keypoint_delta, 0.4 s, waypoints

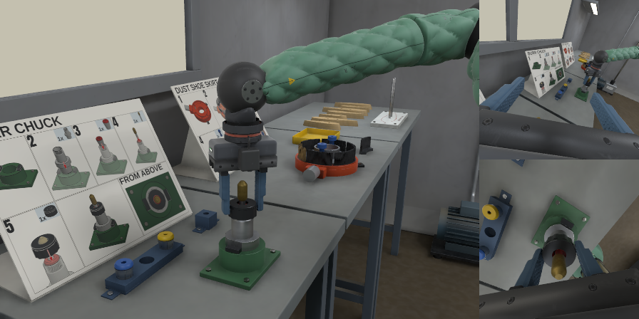R 6 307 748, 0 100 0, 96 0 29, 51. L -315 75 272, 10 14 99, 99 -3 -10, 110. Base. Camera 429, 0 28 96, 100 0 0

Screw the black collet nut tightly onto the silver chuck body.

R501499499516501554482501446 L500500500500500500500500499 B500501500
